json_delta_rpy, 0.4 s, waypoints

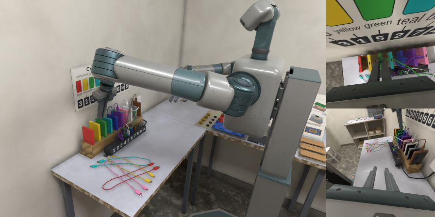R 532 -236 199, 0 82 -57, 95 -17 -25, 29. L 749 192 193, 30 0 -96, 0 -100 0, 7. Base. Camera -51 961 733, 44 -80 -41, -86 -50 6

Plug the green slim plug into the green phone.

{"right": {"position": {"x": 0.4, "y": 0.0, "z": -0.3}}, "left": {"position": {"x": -0.1, "y": 0.6, "z": -16.4}, "rotation": {"roll": 0.1, "pitch": 0.3, "yaw": 0.0}, "grip": 0.00}, "base": {"forward": 0.1, "left": -0.1, "turn_left": 0.0}}
